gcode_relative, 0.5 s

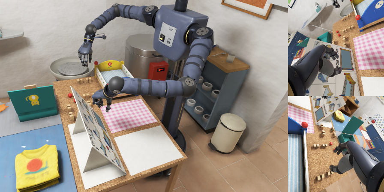R 491 -332 198, -1 0 -100, 76 65 0, 48, tips 15 15 124, 24 78 125, 6 79 126, -10 40 66, -21 39 60. L 610 139 194, 1 0 -100, -21 98 0, 36, tips 15 -21 124, 23 -72 126, 6 -72 125, -10 -40 66, -22 -39 60. Base. Camera 971 860 859, -53 -62 -58, -80 58 11

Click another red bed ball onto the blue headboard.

T1 G91 G1 X83.1 Y69.1 Z-32.7 A-0.2 B-0.1 C8.9 S48.6
T2 G91 G1 X0.0 Y0.0 Z0.0 A0.0 B0.0 C0.0 S36.0
